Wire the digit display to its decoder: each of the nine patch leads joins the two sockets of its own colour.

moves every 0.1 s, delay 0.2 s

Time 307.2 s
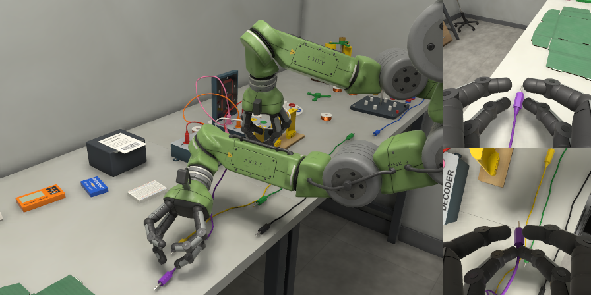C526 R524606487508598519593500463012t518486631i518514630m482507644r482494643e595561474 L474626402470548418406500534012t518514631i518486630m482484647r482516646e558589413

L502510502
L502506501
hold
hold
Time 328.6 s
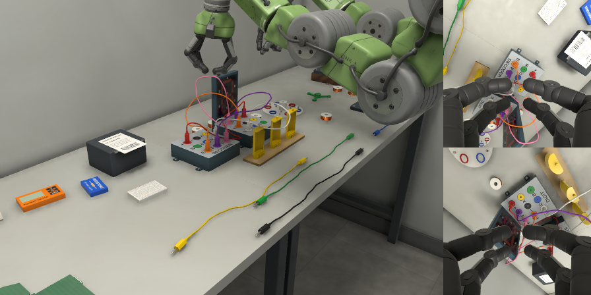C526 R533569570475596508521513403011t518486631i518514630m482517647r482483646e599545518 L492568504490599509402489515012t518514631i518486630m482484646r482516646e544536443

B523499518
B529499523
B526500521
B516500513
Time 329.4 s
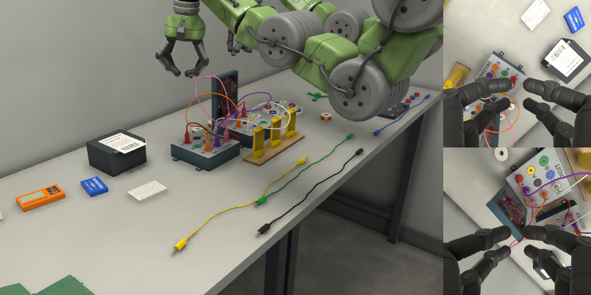C526 R513569571474596506528513405011t518486631i518514630m482517647r482483646e583545523 L477568502490599509401489508012t518514631i518486630m482484646r482516646e534536444

hold
L494505503
hold
hold
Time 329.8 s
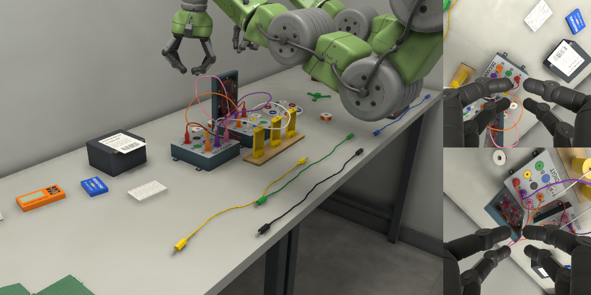C526 R514569571475597506528513405011t518486631i518514630m482517647r482483646e583545524 L478568502490599508401489508012t518514631i518486630m482484646r482516646e533536445

hold
hold
R511504494501498498500 L506505491497502502500
R520512491503495495500 L509514484493505503500
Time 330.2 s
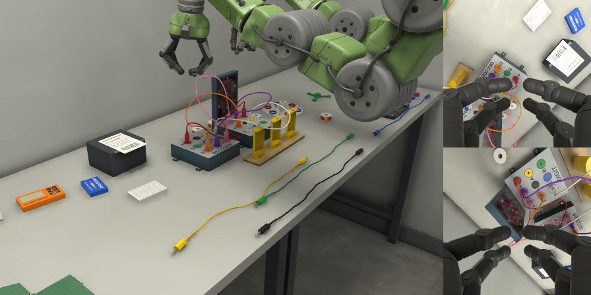C526 R514569571474596506528513405011t518486631i518514630m482517647r482483646e583545524 L478568502490599509401489508012t518514631i518486630m482484646r482516646e534536445

R531518486504493493500 L515522476488507504500
R539521482505491492500 L520526470486508506500
R544523480505490491500 L522527467485509507500
R545523479505490490500e529510473 L523527466484510507500e525525485
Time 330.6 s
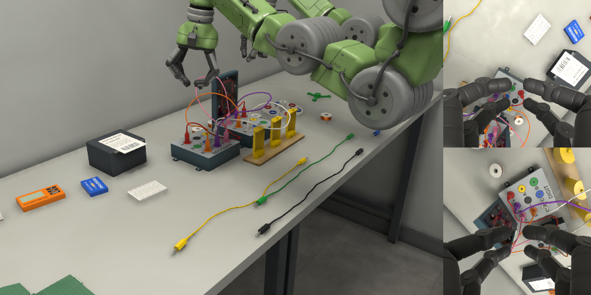C526 R524575567481598508536515408011t518486631i518514630m482517647r482483646e588549519 L482575494484599497403485517012t518514631i518486630m482484646r482516646e539539442

R544523479505490490500e531507473 L522528467484510506500e523530486
R543524480505490490500e530511473 L521530468484510506500
R542523480505490490500e530514474 L521529468483509506500
R543521479505490490500e531514474 L522527467484509506500
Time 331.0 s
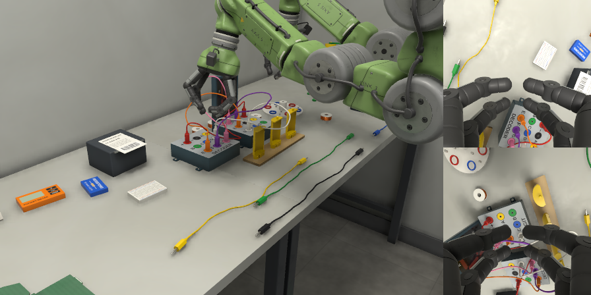C526 R546586557494599515553516417011t518486631i518514630m482517647r482483646e605556504 L492589477471593477409481538012t518514631i518486630m482484646r482516646e553552431

R545517479505490490500e532514474 L523522466484509506500
R547513478505490490500 L524518465485509506500
R548509477505491490500e535510473 L525515464485509506500
R548507476505491490500e536510474 L525513463485509506500
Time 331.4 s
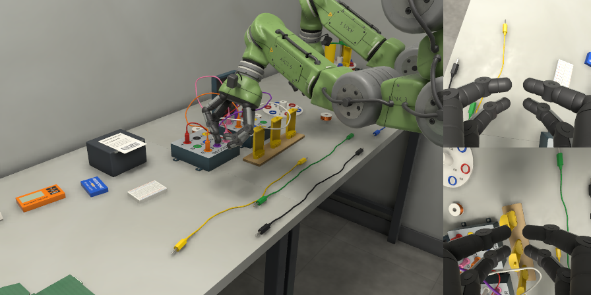C526 R563593549503598521566514426011t518486631i518514630m482517647r482483646e616561495 L500597464460584463416482552012t518514631i518486630m482484646r482516646e562557423

R548506477505491490500e538508474 L525512464485509506500
R548507477505491490500e541506474 L525513465485508506500
R545507478505491490500e541503475 L523514466485508506500
R542506480504491490500 L522516469485509506500
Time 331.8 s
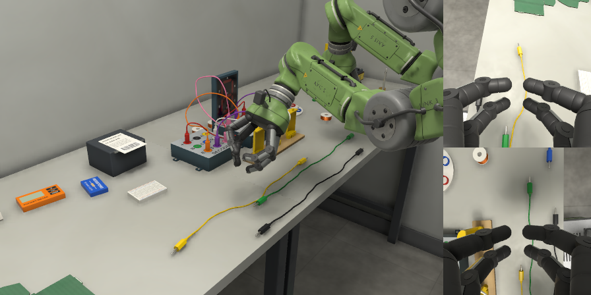C526 R586597538513594531578509438011t518486631i518514630m482517647r482483646e637567480 L511603446444568452427488568012t518514631i518486630m482484646r482516646e573561404

R533504484504490490500 L517519476485509506500
R522503488505491490500e516498494 L512521483486508506500e500529485
R511502494503495494500e513503499 L506514492491505504500
R503501499501498498500e505502500
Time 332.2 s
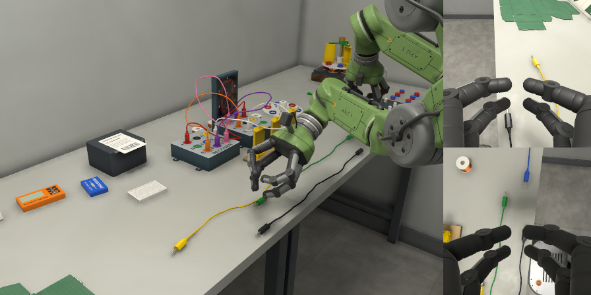C526 R600598532520590539586503449011t518486631i518514630m482517647r482483646e650567473 L518610436433553448437497578012t518514631i518486630m482484646r482516646e575562395

Re499500500 L500501500
hold
hold
hold
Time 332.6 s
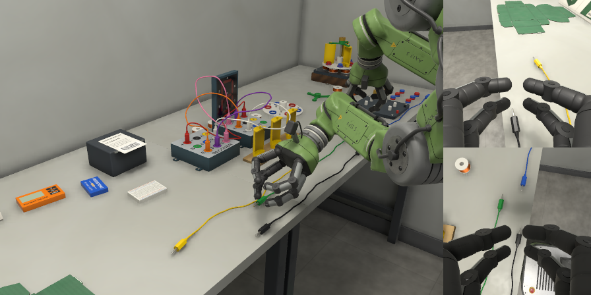C526 R601598531522588541588500452011t518486631i518514630m482517647r482483646e653567473 L519612435430548447439499580012t518514631i518486630m482484646r482516646e575569393

hold
hold
R499500500
hold
R500500500
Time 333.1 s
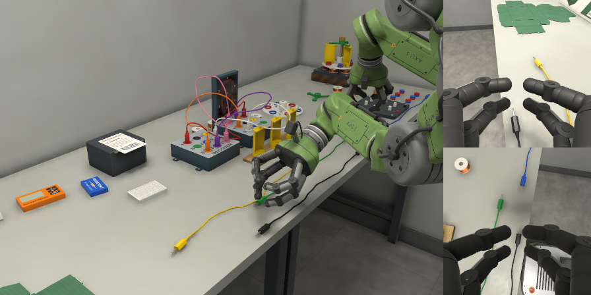C526 R601598531522588541588500452011t518486631i518514630m482517647r482483646e653567473 L519612435430548447439499580012t518514631i518486630m482484646r482516646e575569393

hold
L501503501
L503509503
L506516506499500500500
L508521509
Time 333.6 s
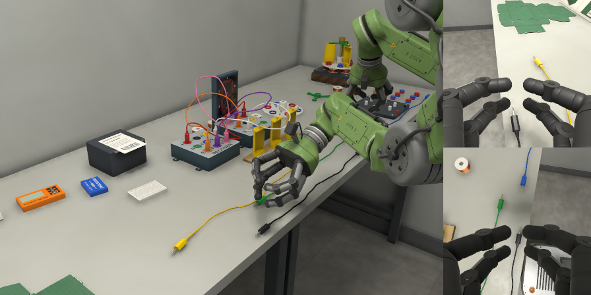C526 R601599531522588541588501452011t518486631i518514630m482517647r482483646e653567473 L519613435430548447439499580012t518514631i518486630m482484646r482516646e575569393

L508523508
L507522507
L506519506
L505517504
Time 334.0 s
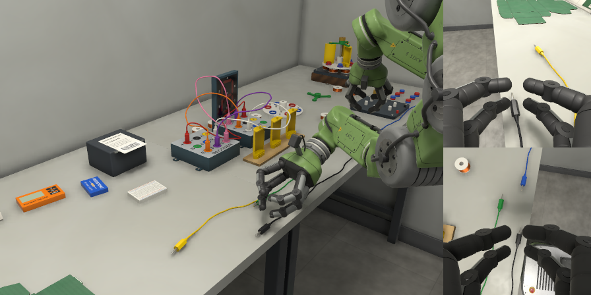C526 R601599531522588541588501452011t518486631i518514630m482517647r482483646e653567473 L523623439430548447439500579012t518514631i518486630m482484646r482516646e573574398

L504515503
L503513502500500499500
L502509501
hold
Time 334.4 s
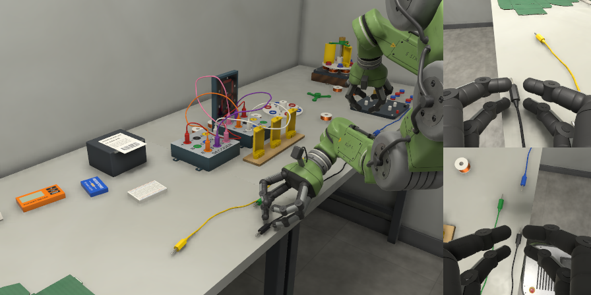C526 R601599531522588541588501452011t518486631i518514630m482517647r482483646e653567473 L524630440430548447439500579012t518514631i518486630m482484646r482516646e573576401

hold
Lr500501501
hold
Lm500517494r500499500
Lr500479492
Lr500478491
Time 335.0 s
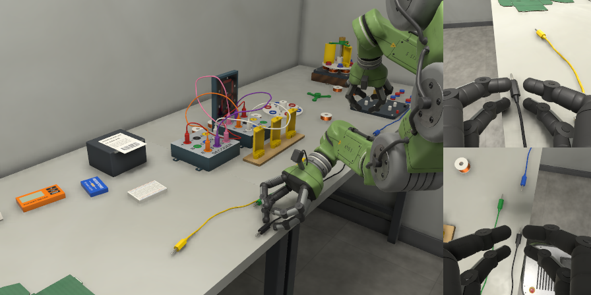C526 R601599531522588541588501452011t518486631i518514630m482517647r482483646e653567473 L525631441431548447439501579012t518514631i518486630m482484646r482516647e573577401

hold
hold
hold
hold
